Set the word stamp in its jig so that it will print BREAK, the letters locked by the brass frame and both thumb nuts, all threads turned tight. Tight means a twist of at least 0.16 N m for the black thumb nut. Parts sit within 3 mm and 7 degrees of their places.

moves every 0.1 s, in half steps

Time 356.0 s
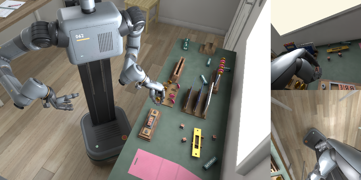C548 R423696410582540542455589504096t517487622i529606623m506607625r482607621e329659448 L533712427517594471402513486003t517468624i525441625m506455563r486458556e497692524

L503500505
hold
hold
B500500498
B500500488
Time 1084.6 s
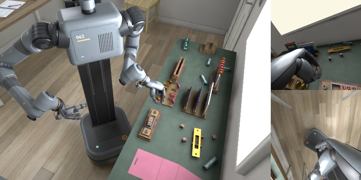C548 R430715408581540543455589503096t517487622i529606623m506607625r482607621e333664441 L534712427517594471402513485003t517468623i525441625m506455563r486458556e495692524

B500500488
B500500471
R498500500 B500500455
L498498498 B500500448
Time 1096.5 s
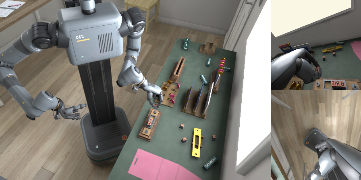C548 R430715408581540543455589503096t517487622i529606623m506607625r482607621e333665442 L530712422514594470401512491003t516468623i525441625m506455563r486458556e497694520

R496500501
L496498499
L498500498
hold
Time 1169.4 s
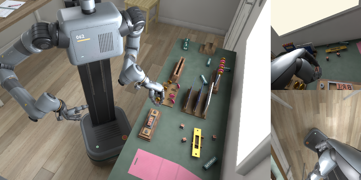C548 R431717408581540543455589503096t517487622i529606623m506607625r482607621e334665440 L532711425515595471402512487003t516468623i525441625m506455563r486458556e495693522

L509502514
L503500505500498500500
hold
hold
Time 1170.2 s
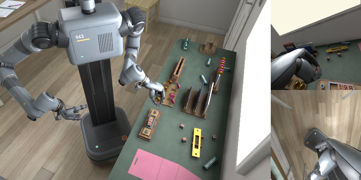C548 R429717408582540540455589505096t517487622i529606623m506607625r482607621e332665444 L532712424515594471401512488003t517468623i525441625m506455563r486458556e496692522

B500500447
B500500453
B500500469
L502500502 B500500488
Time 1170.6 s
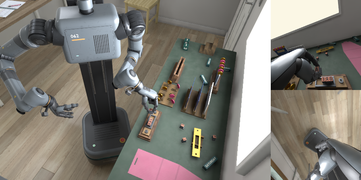C548 R417717411587540528456589511096t517487622i529606623m506607625r482607621e328665460 L522712412511594469401513502003t517468623i525441625m506455563r486458556e501692513

R504500499
hold
hold
hold
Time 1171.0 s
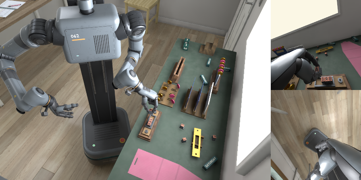C548 R418717411587540528456589511096t517487622i529606623m506607625r482607621e328665460 L522712412511594469401513502003t517468623i525441625m506455563r486458556e501692514

hold
hold
L494498491500504500500
L484496483500506502500
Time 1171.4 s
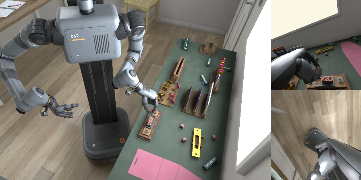C548 R418717411587540529456589511096t517487622i529606623m506607625r482607621e328665460 L522712411511594469401513503003t517468623i525441625m506455563r486458556e501692513

L481500480500508502500
L481502480500508500500
L489502488
hold
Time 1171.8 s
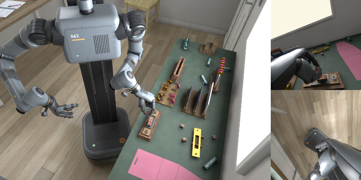C548 R418717411587540529456589511096t517487622i529606623m506607625r482607621e328665460 L518712407509595469401512508003t517468623i525441625m506455563r486458556e501694510

L500500500498500500500
hold
hold
Lt503484495 B500500501
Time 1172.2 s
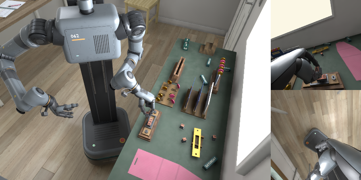C548 R418717411587540529456589511096t517487622i529606623m506607625r482607621e328665460 L518712407509594468401512508003t517468623i525441625m506455563r486458556e501694510

B500500511
B500500529
R502500500 L502500502 B500500546
B500500553
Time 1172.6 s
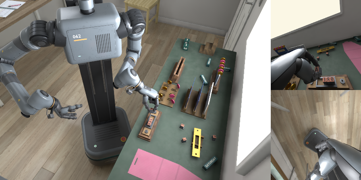C548 R425717409584540537455589507096t517487622i529606623m506607625r482607621e330665451 L525712415512594469401512498003t516468623i525441625m506455563r486458556e499694515

B500500547
B500500532
hold
R496500501 L498498498
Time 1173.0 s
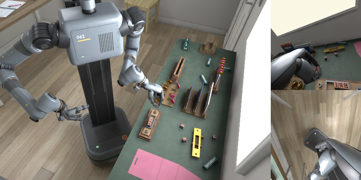C548 R432717408581540544454589503096t517487622i529606623m506607625r482607621e334665440 L531712422514594470401512490003t516468623i525441625m506455563r486458556e495694521

hold
hold
hold
hold
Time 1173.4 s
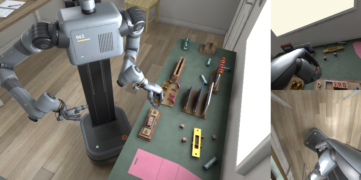C548 R431717408581540543455589503096t517487622i529606623m506607625r482607621e334665441 L530712422514594470401512491003t516468623i525441625m506455563r486458556e495694520

hold
L500500502
L507498511500496500500
L513496520502494500500
L516500525502492500500
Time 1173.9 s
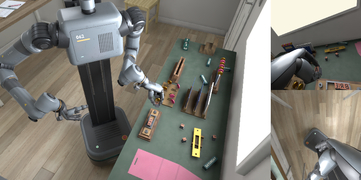C548 R431717408581540543455589503096t517487622i529606623m506607625r482607621e334665441 L531711424515594471401512488003t516468623i525441625m506455563r486458556e495693521

L516504525500492500500
L509502514
hold
L500500500500500498500
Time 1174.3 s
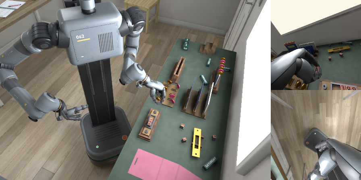C548 R431717408581540543455589503096t517487622i529606623m506607625r482607621e334665441 L534712427516594471402512485003t516468623i525441625m506455563r486458556e494692524

hold
hold
B500500498
B500500488
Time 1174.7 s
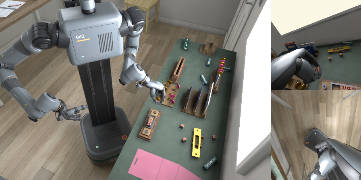C548 R431717408581540543455589503096t517487622i529606623m506607625r482607621e334665441 L533712427517594471402513485003t516468623i525441625m506455563r486458556e494692524

B500500471
R498500500 L498498498 B500500454
L498498498 B500500448
B500500453
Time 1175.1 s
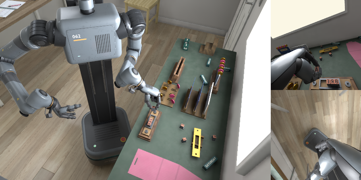C548 R420717410586540532455589509096t517487622i529606623m506607625r482607621e329665454 L525712415513594469401513499003t516468623i525441625m506455563r486458556e499692517

B500500469
B500500488
R504500499 L502502502
hold
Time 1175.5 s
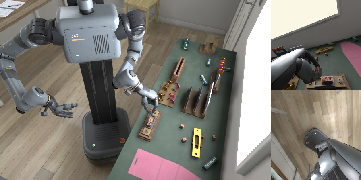C548 R418717411587540528456589511096t517487622i529606623m506607625r482607621e328665460 L522712412511594469401513502003t516468623i525441625m506455563r486458556e500692514

hold
hold
hold
hold
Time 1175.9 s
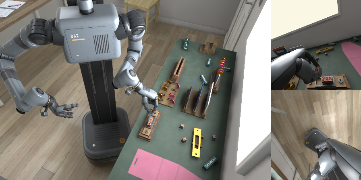C548 R418717411587540528456589511096t517487622i529606623m506607625r482607621e328665460 L522712412511594468401513502003t516468623i525441625m506455563r486458556e500692514

L494498491500504502500
L484496483500506502500
L481498478500508500500e515510478
L481502480500508500500e520508481
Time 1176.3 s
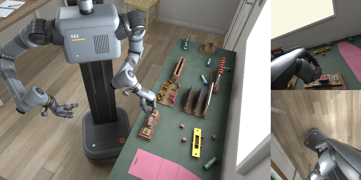C548 R418717411587540528456589511096t517487622i529606623m506607625r482607621e328665460 L519711408510594468401512507003t516468623i525441625m506455563r486458556e502693511

L489504488
hold
hold
hold
B500500505
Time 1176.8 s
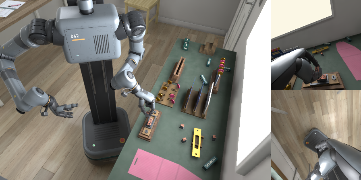C548 R418717411587540528456589511096t517487622i529606623m506607625r482607621e328665460 L518712407509594468401512508003t516468623i525441625m506455563r486458556e503694510

B500500520
L502500502 B500500538
B500500551
R504500499 B500500551
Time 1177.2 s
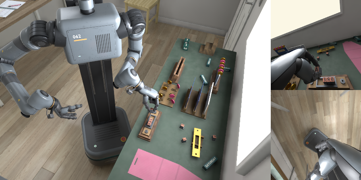C548 R425717409584540537455589507096t517487622i529606623m506607625r482607621e331665449 L525712415512594469401512498003t516468623i525441625m506455563r486458556e500694516

B500500541
B500500522
R496500501
L498498498
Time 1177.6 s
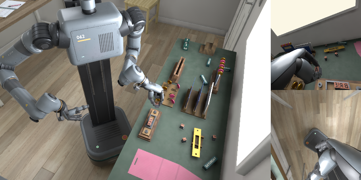C548 R432717408581540544454589503096t517487622i529606623m506607625r482607621e334665440 L531712423514594470401512490003t516468623i525441625m506455563r486458556e497694521

hold
hold
hold
hold
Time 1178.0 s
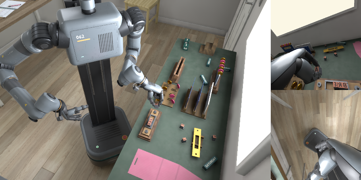C548 R431717408581540543455589503096t517487622i529606623m506607625r482607621e334665440 L530712422514594470401512491003t516468623i525441625m506455563r486458556e497694520

hold
L507498511500496500500
L513496520500494500500
L516498523500492500500
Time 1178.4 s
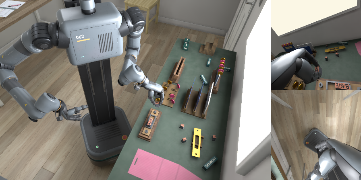C548 R431717408581540543455589503096t517487622i529606623m506607625r482607621e334665441 L531711424515594470401512488003t516468623i525441625m506455563r486458556e497693522

L516502523500492498500
L509504514
L503502505
hold
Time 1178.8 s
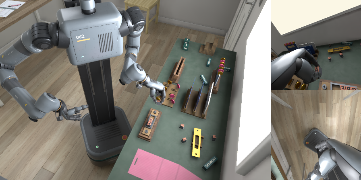C548 R431717408581540543455589503096t517487622i529606623m506607625r482607621e334665440 L534712427517594471402513485003t516468623i525441625m506455563r486458556e496692524

hold
B500500498
B500500488
B500500471
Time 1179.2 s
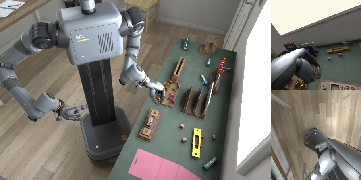C548 R430717408582540542455589504096t517487622i529606623m506607625r482607621e333665442 L533712425516594470402513487003t516468623i525441625m506455563r486458556e497692524

R498500500 L498498498 B500500455
B500500448
B500500453
B500500468
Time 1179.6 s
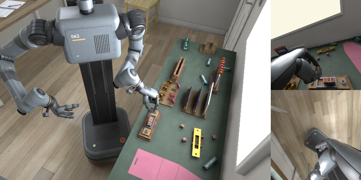C548 R418717410587540529456589511096t517487622i529606623m506607625r482607621e328665457 L522712413512594468401513501003t516468623i525441625m506455563r486458556e502692515

B500500488
R504500499 L502502502
hold
hold
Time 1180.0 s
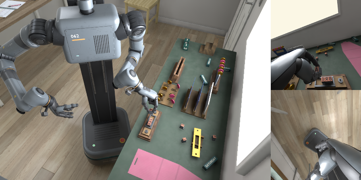C548 R418717411587540528456589511096t517487622i529606623m506607625r482607621e328665460 L522712412511594468401513502003t516468623i525441625m506455563r486458556e502692514

hold
hold
hold
L500500498
L492498492500504502500
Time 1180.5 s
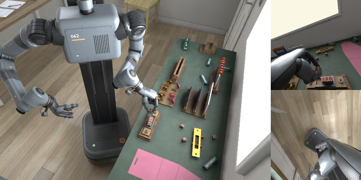C548 R418717411587540529456589511096t517487622i529606623m506607625r482607621e328665460 L522712412511594468401513502003t516468623i525441625m506455563r486458556e502692514

L484496483502506502500
L481498480502508500500
L481502480498508500500
L489504488
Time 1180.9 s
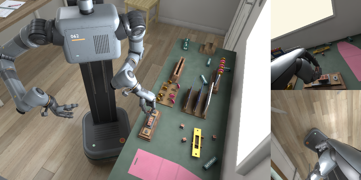C548 R418717410587540529456589511096t517487622i529606623m506607625r482607621e328665460 L518712408509594468401512508003t516468623i525441625m506455563r486458556e502693511

hold
hold
B500500502
B500500512
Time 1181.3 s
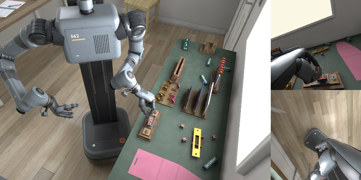C548 R418717411587540529456589511096t517487622i529606623m506607625r482607621e328665460 L518712408509594468401512508003t516468623i525441625m506455563r486458556e502694510

B500500529
R502500500 B500500546
B500500553
L504500501 B500500547
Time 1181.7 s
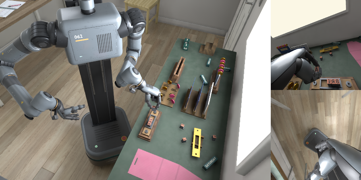C548 R428717408582540540455589505096t517487622i529606623m506607625r482607621e331665446 L528712419513594469401512494003t516468623i525441625m506455563r486458556e498694518

B500500532
L498498500
L496498499
hold
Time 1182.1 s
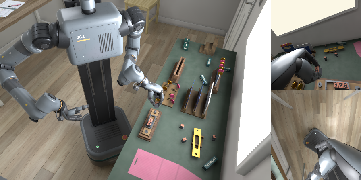C548 R431717408581540543455589503096t517487622i529606623m506607625r482607621e334665440 L530712422514594470401512490003t516468623i525441625m506455563r486458556e496694521

hold
hold
hold
hold
L500500502t505484495
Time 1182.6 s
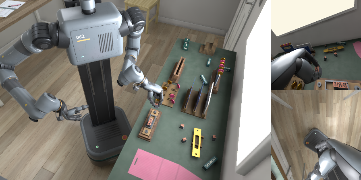C548 R431717408581540543455589503096t517487622i529606623m506607625r482607621e334665440 L530712422514594470401512491003t516468623i525441625m506455563r486458556e496694521

L506498509500496500500
L513496520502494500500
L516500525502492500500
L516504523500492500500
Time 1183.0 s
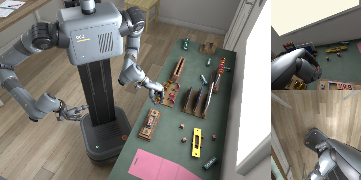C548 R431717408581540543455589503096t517487622i529606623m506607625r482607621e334665440 L532711426516595471402512487003t517468623i525441625m506455563r486458556e496693523

L509502512
hold
hold
B500500498
B500500488
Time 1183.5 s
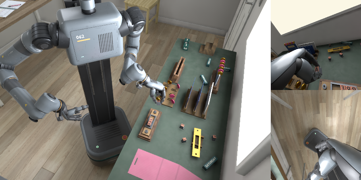C548 R431717408581540543455589503096t517487622i529606623m506607625r482607621e334665440 L534712427516594471402512485003t517468623i525441625m506455563r486458556e495692524

B500500471
R498500500 B500500454
B500500447
B500500453
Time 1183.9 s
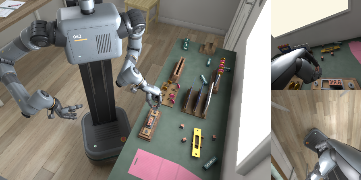C548 R422717409585540533455589509096t517487622i529606623m506607625r482607621e329665453 L526712417512594469401512497003t517468623i525441625m506455563r486458556e500692517

B500500468
hold
L502500502
hold
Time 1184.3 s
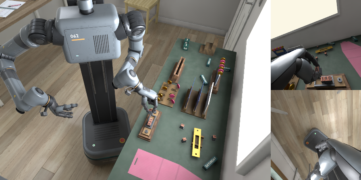C548 R417717411587540528456589511096t517487622i529606623m506607625r482607621e328665460 L522712412511594469401512503003t517468623i525441625m506455563r486458556e501692514

R502500500
Lt503484495
hold
hold
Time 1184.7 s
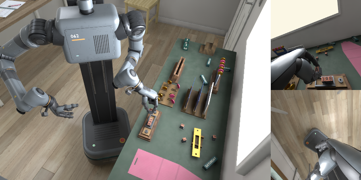C548 R418717410587540529456589511096t517487622i529606623m506607625r482607621e328665459 L522712412511594469401512502003t517468623i525441625m506455563r486458556e501692514

L492498492500504500500
L484496483500506500500
L481500478500506500500
L481502478500508500500
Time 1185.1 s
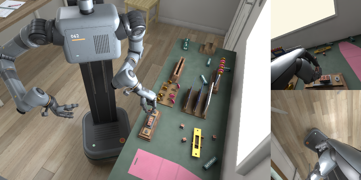C548 R418717410587540529456589511096t517487622i529606623m506607625r482607621e328665459 L519711409510594468401512506003t517468623i525441625m506455563r486458556e501693511

L489502488
hold
L500500500498500500500
hold
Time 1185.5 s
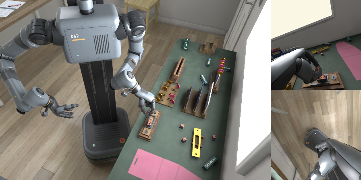C548 R418717411587540528456589511096t517487622i529606623m506607625r482607621e328665460 L518712408509594468401512508003t517468623i525441625m506455563r486458556e501694510

hold
B500500502
B500500512
B500500529
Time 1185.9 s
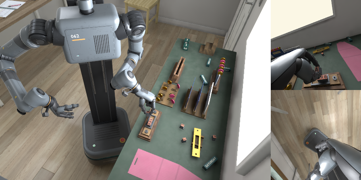C548 R419717410587540530456589510096t517487622i529606623m506607625r482607621e328665458 L519712409510594468401512506003t517468623i525441625m506455563r486458556e501694511

R502500500 L502500502 B500500546
B500500553
B500500547
B500500531
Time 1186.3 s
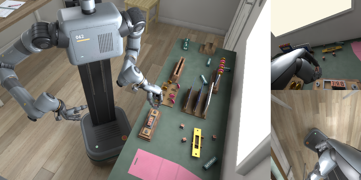C548 R431717408581540543455589503096t517487622i529606623m506607625r482607621e333665442 L530712422514594470401512491003t517468623i525441625m506455563r486458556e497694520

B500500512
R496500501
L498500498
hold
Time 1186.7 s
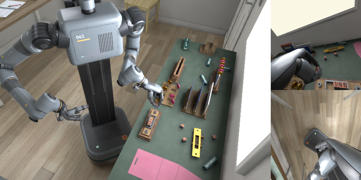C548 R431717408581540543455589503096t517487622i529606623m506607625r482607621e334665440 L530712422515594470401512490003t517468623i525441625m506455563r486458556e496694521

hold
hold
hold
L507498511500496500500
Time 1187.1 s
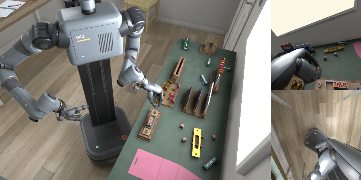C548 R431717408581540543455589503096t517487622i529606623m506607625r482607621e334665440 L530712422515594470401512490003t517468623i525441625m506455563r486458556e496694521

L513496520502494500500
L516498523502494500500
L516502523500492500500
L509502514
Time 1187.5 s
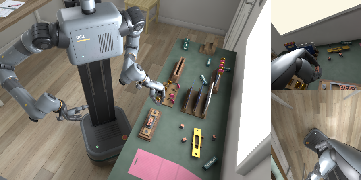C548 R431717408581540543455589503096t517487622i529606623m506607625r482607621e334665440 L533712427516594471402512485003t517468623i525441625m506455563r486458556e495692523

hold
hold
hold
B500500495
B500500480
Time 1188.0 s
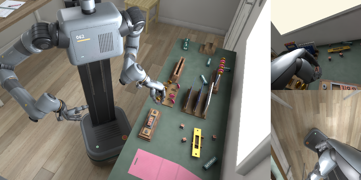C548 R431717408581540543455589503096t517487622i529606623m506607625r482607621e334665440 L533712427516594471402512485003t517468623i525441625m506455563r486458556e495692524

B500500461
R498500500 L498500498 B500500448
B500500448
R498500500 B500500459
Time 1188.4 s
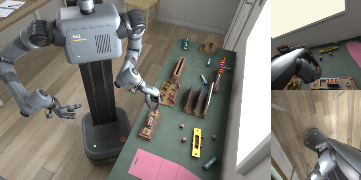C548 R420717410586540532455589509096t517487622i529606623m506607625r482607621e329665456 L524712415512594469401512499003t517468623i525441625m506455563r486458556e500692516

B500500479
L502500502
R504500499
L502500502
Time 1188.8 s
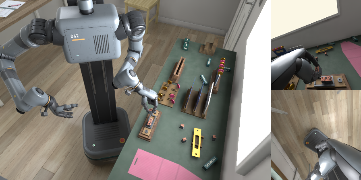C548 R418717411587540528456589511096t517487622i529606623m506607625r482607621e328665460 L522712412511594469401512502003t517468623i525441625m506455563r486458556e501692514

hold
hold
L500500500
hold
hold
